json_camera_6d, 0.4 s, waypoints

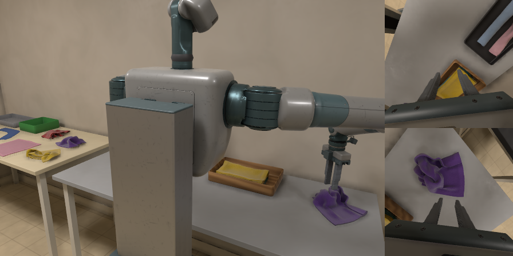R 611 248 1220, -1 96 28, 14 27 -95, 40. L 82 82 1492, 14 97 20, -28 -15 95, 55. Base. Camera 1532, 1 -96 -28
{"right": {"position": [0.611, 0.248, 1.220], "rotation": [0.989, -0.033, 0.141, 0.145, 0.274, -0.951], "gripper": 0.040}, "left": {"position": [0.082, 0.082, 1.492], "rotation": [-0.948, 0.192, -0.253, -0.283, -0.151, 0.947], "gripper": 0.055}, "base": [0.000, 0.000, 0.000]}

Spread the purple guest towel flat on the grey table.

{"right": {"position": [0.625, 0.335, 1.197], "rotation": [0.922, 0.114, -0.369, -0.386, 0.254, -0.887], "gripper": 0.040}, "left": {"position": [0.082, 0.082, 1.492], "rotation": [-0.948, 0.192, -0.253, -0.283, -0.151, 0.947], "gripper": 0.055}, "base": [0.000, 0.000, 0.000]}
